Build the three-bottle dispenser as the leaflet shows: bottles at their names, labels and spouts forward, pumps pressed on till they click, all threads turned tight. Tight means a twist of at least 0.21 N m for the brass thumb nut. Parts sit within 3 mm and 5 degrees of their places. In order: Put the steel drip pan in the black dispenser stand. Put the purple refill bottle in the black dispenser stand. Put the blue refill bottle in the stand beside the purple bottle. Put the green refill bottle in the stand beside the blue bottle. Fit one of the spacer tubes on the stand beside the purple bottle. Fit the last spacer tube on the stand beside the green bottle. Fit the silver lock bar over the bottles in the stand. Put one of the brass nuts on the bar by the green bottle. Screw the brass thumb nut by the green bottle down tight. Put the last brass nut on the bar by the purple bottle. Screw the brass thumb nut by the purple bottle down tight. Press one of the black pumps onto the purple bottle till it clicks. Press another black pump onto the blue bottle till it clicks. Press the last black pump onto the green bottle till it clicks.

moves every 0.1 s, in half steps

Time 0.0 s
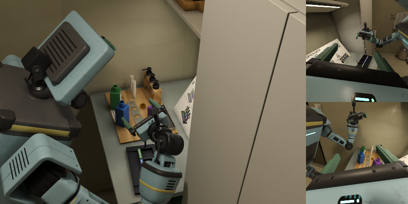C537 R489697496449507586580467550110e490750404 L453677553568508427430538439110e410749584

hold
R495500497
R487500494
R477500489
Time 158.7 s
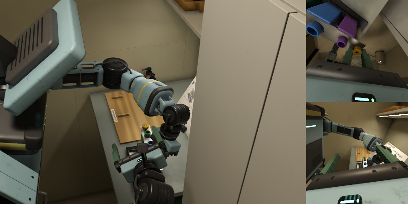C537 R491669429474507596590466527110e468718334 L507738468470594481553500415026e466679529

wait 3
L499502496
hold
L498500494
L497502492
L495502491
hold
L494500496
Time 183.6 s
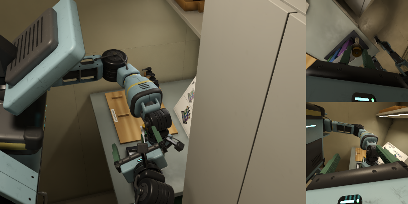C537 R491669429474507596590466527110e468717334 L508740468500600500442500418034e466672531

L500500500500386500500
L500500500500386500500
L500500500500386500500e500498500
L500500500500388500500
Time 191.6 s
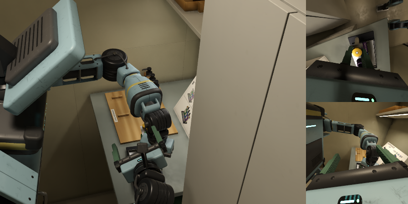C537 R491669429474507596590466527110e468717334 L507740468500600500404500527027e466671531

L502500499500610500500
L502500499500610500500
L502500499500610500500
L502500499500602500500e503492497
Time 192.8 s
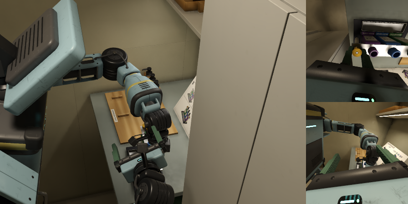C537 R491669429474507596590466527110e468718334 L507740468500600500502500600026e466670531

L501500497500550500500
L501500497500550500500
L501500497500550500500
L499500498500550500500
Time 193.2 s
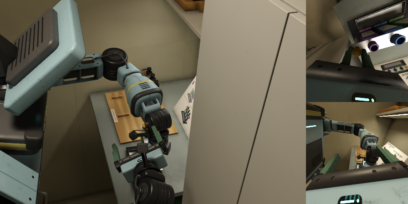C537 R491669429474507596590466527110e468718334 L508740468500600501537500593028e466670530

L499500498500548500500
L499500498500530500500
hold
hold
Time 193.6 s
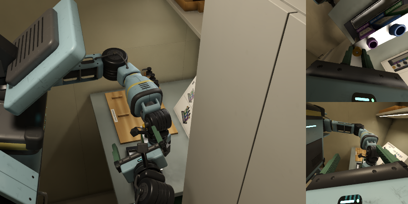C537 R491669429474507596590466527110e468718334 L508740468500600501553500585027e466670530

L499500498500512500500
L499500498500522500500
L499500498500524500500
L499500498500526500500
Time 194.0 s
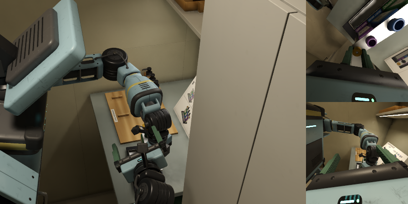C537 R491669429474507596590466527110e468718334 L508740468500600501565500576027e466670530

L499500498500528500500
L500500500500528500500
L500500500500518500500
hold
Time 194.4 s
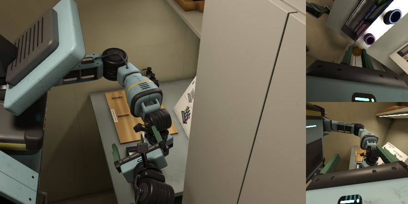C537 R491669429474507596590466527110e468718334 L508740468500600501575500566027e466670530

hold
L500500500500500500513
hold
hold
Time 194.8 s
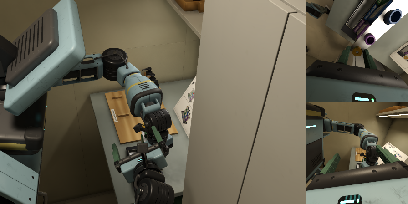C537 R491669429474507596590466527110e468718334 L508740468500600501575500566040e466670530

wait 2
L500492500
L498480501501498502500
L499464503501488502500
L499454509501476504500
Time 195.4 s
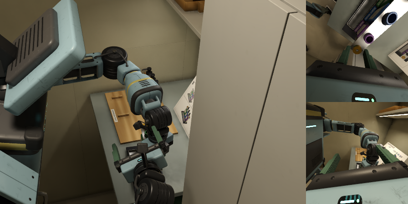C537 R491669429474507596590466527110e468718334 L507736468499600501573500568040e466668531

L496454525502460506500
L494460540503444509503e489474523
L492474558502430512500e480482534
L492488572500422513500e473494547
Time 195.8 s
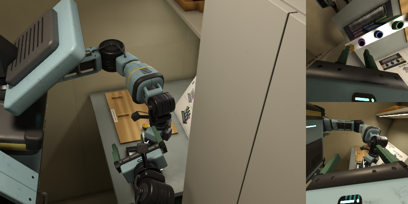C537 R491669429474507596590466527110e468718334 L506727476492600501540502592043e463663536

L492496578499420515500e467500553
L490502583499420515500e465504554
L492496583500420513500
L491500581499420515500
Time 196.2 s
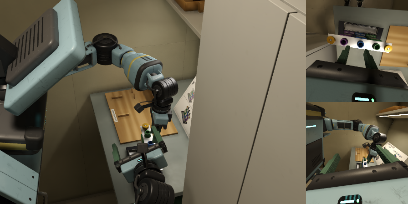C537 R491669429474507596590466527110e468718334 L504727494484598493479504598043e455663548

L493500580496422514500
L495500582495422510503
L497500581492420509500
L497500579490420508500e440502549
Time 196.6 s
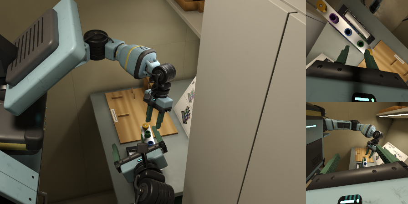C537 R491669429474507596590466527110e468718334 L503727512484596478426503567046e444666559

L497498579489420504500e434500549
L499498580486420503500e431504546
L501498580486420503500
L502498582486422503500
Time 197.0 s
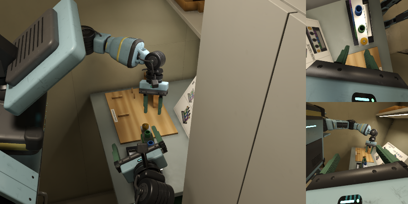C537 R491669429474507596590466527110e468718334 L503726530500593463401504511046e429666570

L502498583486422503500
L501500586487420500500
L501502586489420497500
L504502587488420496500
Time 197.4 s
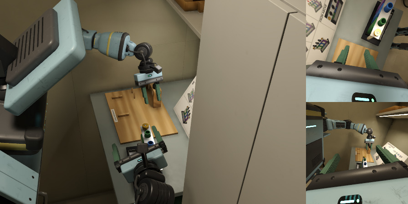C537 R491669429474507596590466527110e468718334 L503726549523589461412502452046e414668576

L504502589489420493500
L503502592491420490500
L501502592492420490500
L502502594494420489500e451494506
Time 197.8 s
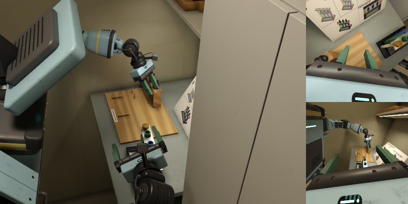C537 R491669429474507596590466527110e468718334 L503727570549584478456501410046e401669579

L500502595498422488500e463494504
L499502591500424487500
L498504583498430488500
L497502573499438490500
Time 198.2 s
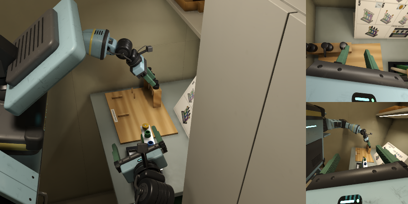C537 R491669429474507596590466527110e468718334 L503727589561579509512502401046e395668579

L497502554499454492500
L497502537501470496500
L498500520501484497500
hold
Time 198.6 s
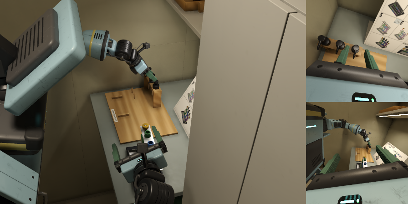C537 R491669429474507596590466527110e468718334 L503728598560576524536501407046e395669579

hold
L504510501500500500490
L509522503
L513532506501502502500
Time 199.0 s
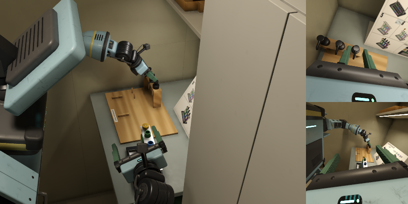C537 R491669429474507596590466527110e468718334 L504730599560576524537501407036e396669579

L515538508
L516534505
L514526504
L509516503
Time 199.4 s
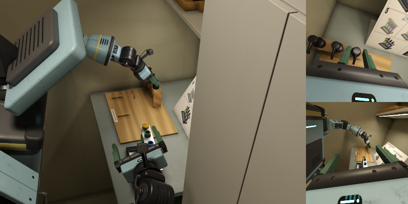C537 R491669429474507596590466527110e468718334 L507737600560577524536502407036e402671578

L505510503
hold
hold
L500500500499500498464
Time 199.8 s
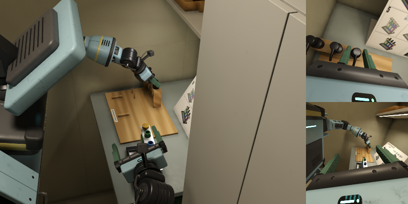C537 R491669429474507596590466527110e468718334 L507738600560577524536502407036e403671578

hold
hold
hold
hold
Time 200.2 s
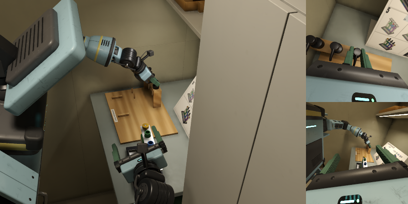C537 R491669429474507596590466527110e468718334 L507738600560576524536501407020e402671578

hold
L500490500
L500478500
L500458500
L500444500
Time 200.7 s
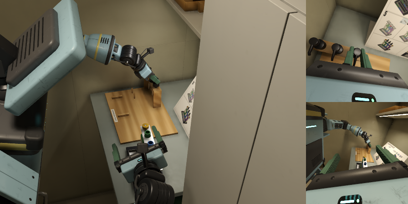C537 R491669429474507596590466527110e468718334 L507733600560576524536501407020e401670578

L500428500e490478501
L500418500
L499416498
L499422490499502503500
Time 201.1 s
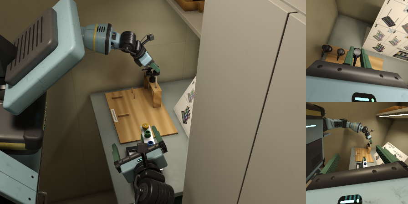C537 R491669429474507596590466527110e468717334 L508718600560576524536501407020e398666579

L501430470
L500448449
L500468424502502499500
L500482403
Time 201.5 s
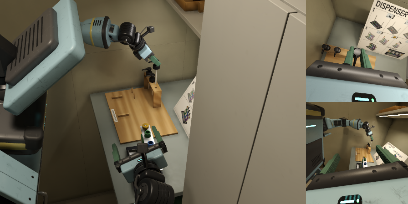C537 R491669429474507596590466527110e468717334 L507704589560577523534501406020e398664579

L500494392500502500500
L500500386498502501500
L500502384e528488497
L500500384500502500500
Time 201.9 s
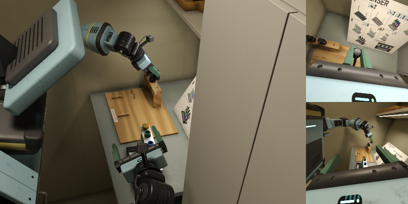C537 R491669429474507596590466527110e468718334 L507704564561576522534501406020e402663578

L498500387500504500500
L498500387
L500502386
L500502386500502500500e572484476
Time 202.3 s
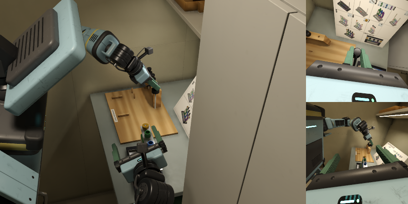C537 R491669429474507596590466527110e468718334 L507703539561576521532501405020e414661576

L500502384e578482470
L500500384498504501500e582484462
L498504387e586488455
L498500387500502500500e589486445
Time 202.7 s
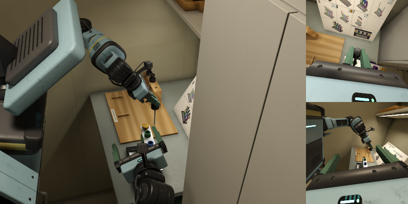C537 R491669429474507596590466527110e468718334 L507704513562576520530500405020e432658567

L498504387e591490436
L499506389500502500500e586494429
L501508401e575496429
L500508416500502500500e561498436
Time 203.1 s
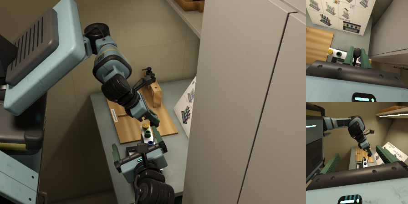C537 R491669429474507596590466527110e468718334 L507705489562576519529501404020e451656552

L499508439e541500453
L500506462
L501502483
hold
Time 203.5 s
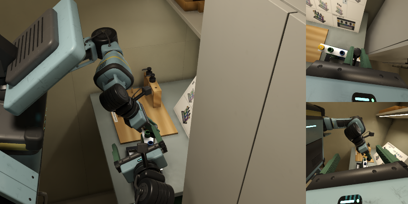C537 R491669429474507596590466527110e468718334 L507706480562576519528501404020e457656544

L500500500
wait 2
L500504500500502500500
L500512500
L500528500500502500500
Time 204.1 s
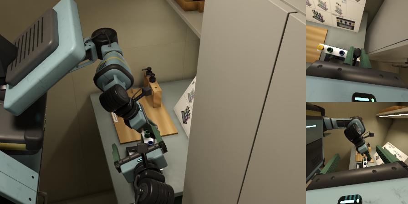C537 R491669429474507596590466527110e468718334 L507707480562576518528501404020e457657544

L500542500
L500556500
L500566500499502498500
L500566500e503534497
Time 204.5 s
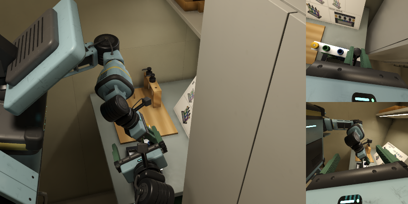C537 R491669429474507596590466527110e468718334 L507719480563576518526501404020e458664544

L498556501e503526497
L499540498
L500526500
L500512500
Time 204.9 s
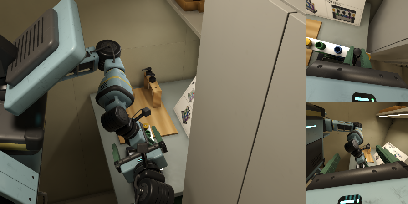C537 R491669429474507596590466527110e468718334 L507728480563576517526500403021e459669544

hold
hold
hold
L500506500
L500514500
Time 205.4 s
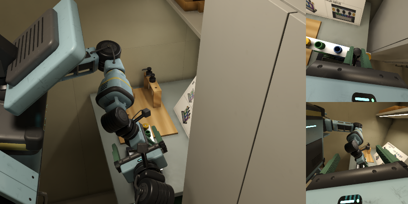C537 R491669429474507596590466527110e468718334 L507729480563576517526500403021e459670544

L500516500
L500516500
L500518500
L498520501
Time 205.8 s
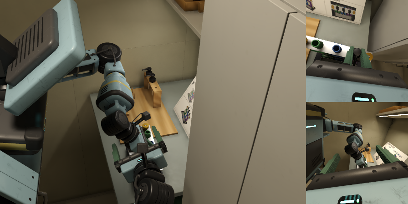C537 R491669429474507596590466527110e468718334 L507733480563575517526500404021e459672543

L499526503
L499534503499500504500
L499538503
L497544503
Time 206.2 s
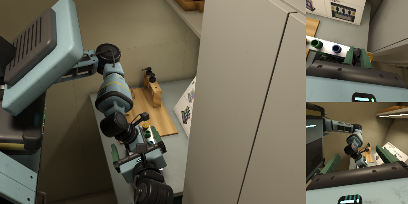C537 R490669429474507596590466527110e468718334 L507733480565574518526500404021e458673543

hold
L497542503
L499530503e502502499
L499514503
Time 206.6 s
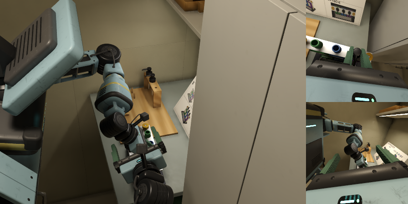C537 R490669429474507596590467527110e468718334 L507733480565574518527500404021e459673543

L498504501
L498498501
L498496501
hold
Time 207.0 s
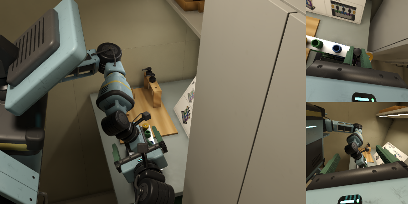C537 R491669429474507596590466527110e468718334 L507733480563576517526500404021e459672543

L500496500
hold
hold
L500498500500500500517
hold
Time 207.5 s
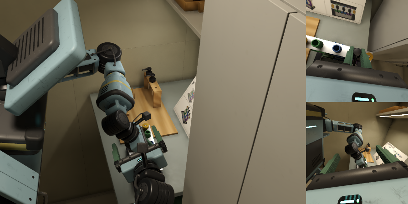C537 R491669429474507596590466527110e468717334 L507732480563576517526500404026e459672544

L494494500
L489488499
L486474503
L482464510
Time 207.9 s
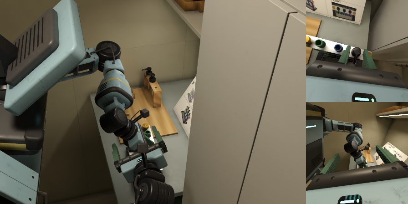C537 R491669429474507596590466527110e468718334 L505729480563576517526500404038e458670544

L480456530500498500500
L482456552500496500504e462466544
L488462580e439468564
L494470597500496500505e421478575
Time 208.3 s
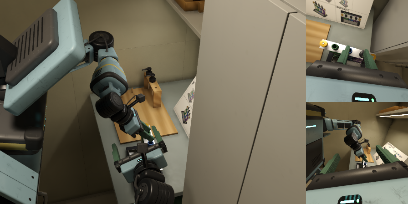C537 R491669429474507596590466527110e468717334 L502719491563576518528500404042e449663554

L496480609501496502500e411490574
L497486613501496502500e402496568
L496494615500496500500e399502559
L498498614502496499500e403504549
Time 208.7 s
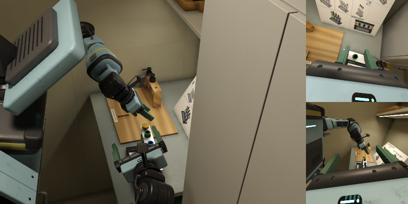C537 R491669429474507596590466527110e468717334 L501716516562576520531500405044e428662570

L498502614500496500500e406510540
L498498614500496500503e409510530
L496500615500496500500e415510522
L497500617500494500500e425508514
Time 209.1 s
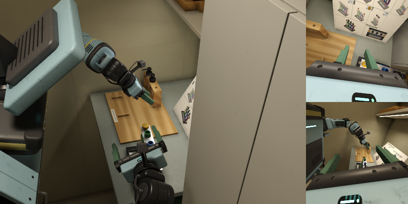C537 R491669429474507596590466527110e468717334 L500715541561576522534500406047e408664577

L496506615500494500500e432510512
L497504613502496499500e443508506
L497510613500496500500
L498512614500496500500
